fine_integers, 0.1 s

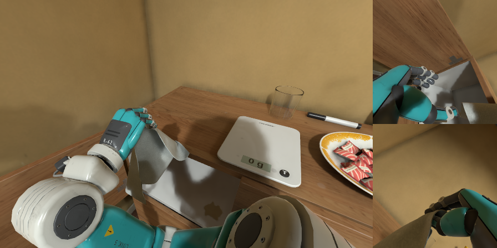R 309 -249 921, 16 -87 -47, 8 -47 88, 0, tips 9 31 80, 13 35 82, 2 35 82, -8 30 80, -18 32 72. L 362 -118 755, -2 -99 16, -89 9 44, 45, tips 10 -4 83, 14 -59 83, 3 -59 83, -8 -60 80, -19 -61 71. Head -60 33. Camera 119 -77 1079, 42 -73 -55, -87 -50 0
30891,-24931,92064,20560,1744,1142,0,900,3072,8021,1336,3504,8232,232,3542,8210,-816,3017,8046,-1777,3193,7221,36229,-11796,75546,12448,-7883,8989,4462,1002,-440,8256,1373,-5909,8309,276,-5874,8261,-805,-6013,8012,-1859,-6105,7089,-10465,5762

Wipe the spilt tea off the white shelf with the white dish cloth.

30896,-24925,92087,20559,1742,1146,0,1162,4198,7475,1307,2651,7839,315,3190,8068,-815,3058,8046,-1816,3239,7221,35052,-12496,75122,12134,-6092,6662,4652,1005,-193,8245,1372,-5937,8307,275,-5834,8260,-805,-5957,8013,-1861,-6109,7088,-10463,5769
